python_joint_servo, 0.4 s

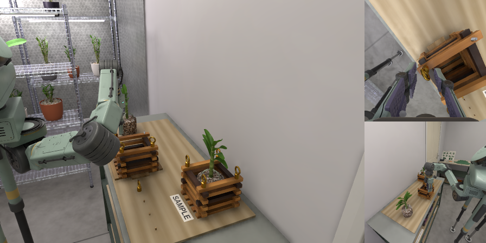R joints 57 108 -54 124 126 -107 23, 530 60 985, 0 0 -100, 82 -57 0, 36. Torso joints 557. Base. Camera 396 -921 1454, 37 84 -41, 92 -39 2
arm.servo_j([0.994, 1.887, -0.948, 2.160, 2.205, -1.863, 0.402])
arm.gripper.move(0.036)
torso.move(0.557)
base.move(0.000, 0.000, 0.000)

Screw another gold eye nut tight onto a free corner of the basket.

arm.servo_j([0.986, 1.878, -0.942, 2.159, 2.201, -1.876, -0.589])
